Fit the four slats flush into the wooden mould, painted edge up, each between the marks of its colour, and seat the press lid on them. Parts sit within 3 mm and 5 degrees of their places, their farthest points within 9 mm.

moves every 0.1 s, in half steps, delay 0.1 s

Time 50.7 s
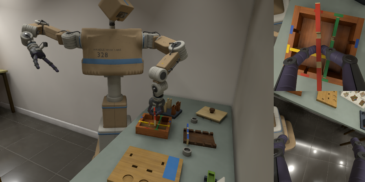C519 R372554497562567459475468409126t500426646i500574647e327497584 L528623492500591541599505489002t500508644i500490646e556527495

L472508512500530500500
L481516510500522500500
L492516506
L499508503
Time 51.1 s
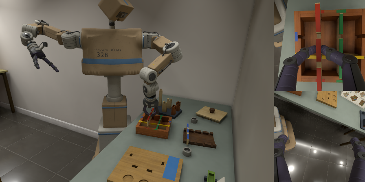C519 R371554497562567459475468409126t500426646i500574647e327497584 L523626494507591541596504473002t500508644i500490646e550528493

L501504502
L502502504t500476486i500539473
hold
hold
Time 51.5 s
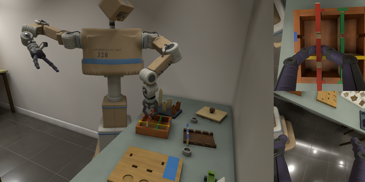C519 R372554497562567459475468409126t500426646i500574647e327497584 L523627494507591540596504473002t500509645i500490646e550529493

hold
L503498501
hold
L503502501500502500500
L503504503
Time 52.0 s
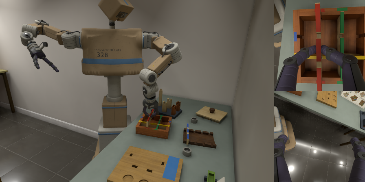C519 R372554497562567459475468409126t500426646i500574647e327497584 L523627494507591540596504473002t500509645i500490646e550529493

L503508503
L503508503498500501500
L502506506
L504502509
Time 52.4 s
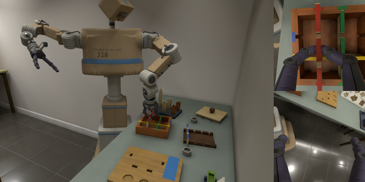C519 R372554497562567459475468409126t500426646i500574647e327497584 L524629494507591540596505472002t500509645i500490646e549531493

L503500507
L502502506
L502504504
L502504504
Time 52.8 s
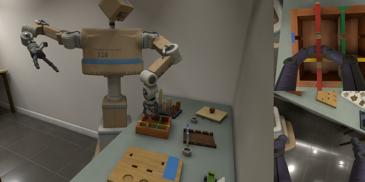C519 R372554496562567459475468409126t500426646i500574647e327497584 L524630495507591540596505472002t500509645i500490646e550531493

L501506502
L502508499
L502508499
L501508502
